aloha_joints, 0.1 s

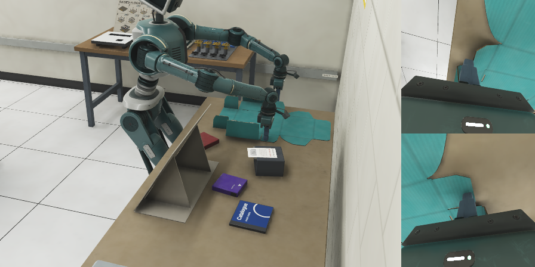R joints 81 21 -102 52 -87 73 -147, 595 -190 815, 0 -1 -100, -3 -100 1, 0. L joints 86 19 -104 50 96 -76 31, 607 184 858, -1 1 -100, 0 -100 -1, 0. Torso joints 389. Base. Camera 740 -1988 1757, -22 86 -46, 97 25 1
[1.496, 0.332, -1.815, 0.873, 1.683, -1.334, 0.536, 0.00, 1.409, 0.363, -1.788, 0.901, -1.522, 1.268, -2.564, 0.00, 0.389, 0.000, 0.000, 0.000]

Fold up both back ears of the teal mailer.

[1.528, 0.256, -1.836, 0.855, 1.728, -1.346, 0.579, 0.00, 1.401, 0.357, -1.786, 0.890, -1.517, 1.264, -2.574, 0.00, 0.388, 0.000, 0.000, 0.000]
